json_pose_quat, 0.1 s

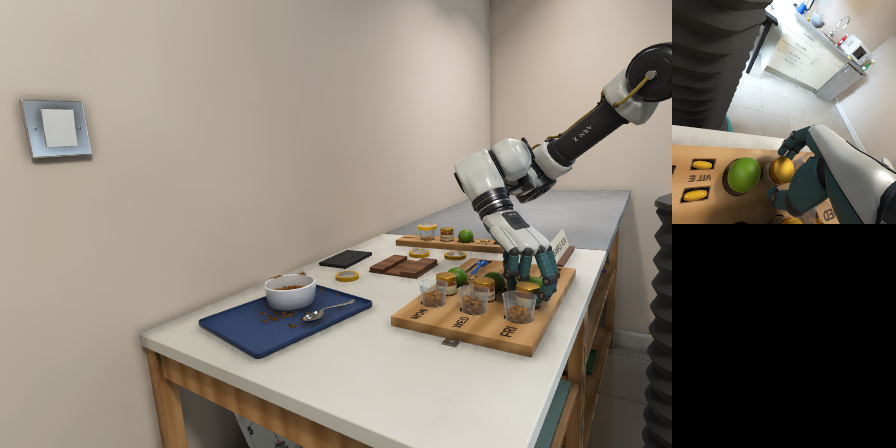R 331 -256 48, -1 -1 -100, 19 98 -1, 47, tips 15 16 124, 24 78 125, 6 78 125, -10 42 58, -22 40 52. Base. Camera 970 153 316, -53 -83 -18, -84 54 -7
{"arm": {"position": [0.331, -0.256, 0.048], "rotation": [0.004, -0.093, -0.996, 0.005], "gripper": 0.047, "thumb": [0.015, 0.016, 0.124], "index": [0.024, 0.078, 0.125], "middle": [0.006, 0.078, 0.125], "ring": [-0.010, 0.042, 0.058], "little": [-0.022, 0.040, 0.052]}, "base": [0.000, 0.000, 0.000]}

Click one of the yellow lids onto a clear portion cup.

{"arm": {"position": [0.331, -0.256, 0.053], "index": [0.024, 0.077, 0.125], "ring": [-0.010, 0.041, 0.065], "little": [-0.021, 0.039, 0.058]}}
